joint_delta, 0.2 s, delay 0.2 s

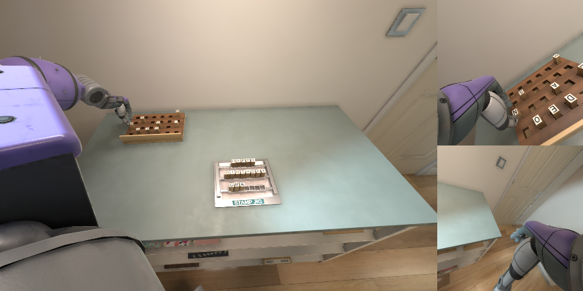R joints 19 120 18 131 86 -53 59, 441 -261 317, 0 0 -100, 100 0 0, 96, tips 15 -12 123, 21 106 124, 4 106 125, -13 107 122. L joints 100 108 -109 81 77 -23 37, 264 721 70, 0 0 -100, -66 -75 0, 10, tips 15 -29 124, 15 -65 126, 6 -43 74, -10 -40 66. Torso joints 424. Base. Head 46 47. Camera 144 57 524, 47 49 -74, 72 -69 0

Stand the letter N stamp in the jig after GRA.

L500496496495493501515499t500500501i500501500m500500500r500500500 B500500500 E500500
